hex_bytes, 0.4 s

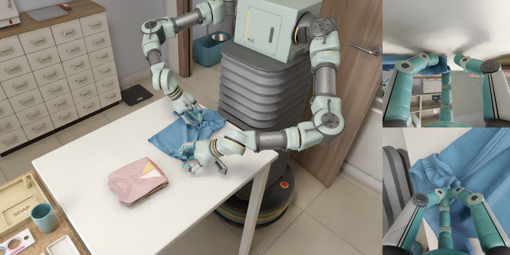R 28 768 951, 57 82 -3, -82 58 5, 0, tips 0 -4 148, 3 6 146, -9 1 148. L -20 778 743, -64 68 35, -14 35 -93, 30, tips 0 23 147, 20 -12 147, -20 -11 147. Base. Camera 1642, 0 65 76, 100 0 0

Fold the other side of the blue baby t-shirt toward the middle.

800800800800800800B8880080080080080080080080080080F7E67F2800800800E738007A68007AF82B80285A834803800800800
